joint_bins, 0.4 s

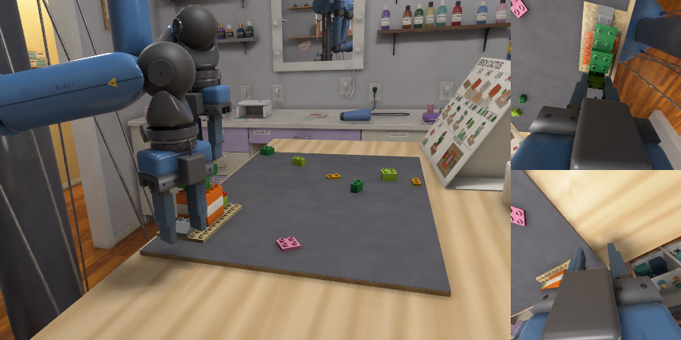R joints -12 -21 119 0 -99 44, 287 -170 75, 0 0 -100, -54 -84 0, 43. L joints -43 -11 123 0 -112 -59, 267 31 137, 0 0 -100, -98 21 0, 30. Torso joints 832. Base. Camera 497 -671 321, -18 94 -29, 98 18 -5

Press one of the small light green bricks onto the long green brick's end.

128 128 128 128 128 128 118 128 127 127 128 129 128 4 128 128 128 128
